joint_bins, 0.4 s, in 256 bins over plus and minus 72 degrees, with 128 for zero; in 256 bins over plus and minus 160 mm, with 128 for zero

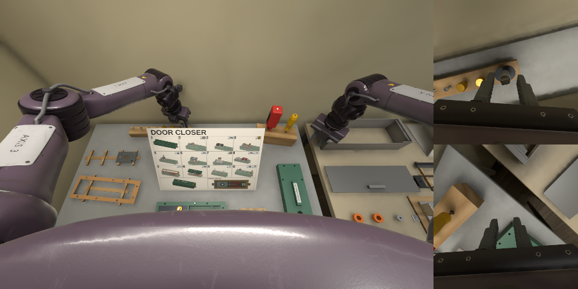R joints 86 59 -114 78 -63 4 -25, 496 -419 143, 0 0 -100, -71 -71 -1, 26. L joints 74 22 -102 54 -55 -5 104, 630 166 102, 20 -6 -98, -32 -95 0, 38. Torso joints 925. Base. Head 0 60. Camera 124 -2 768, 49 0 -87, 0 -100 0

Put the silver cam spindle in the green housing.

128 128 128 128 128 128 128 60 126 125 124 123 133 131 128 88 128 128 128 128 128 128
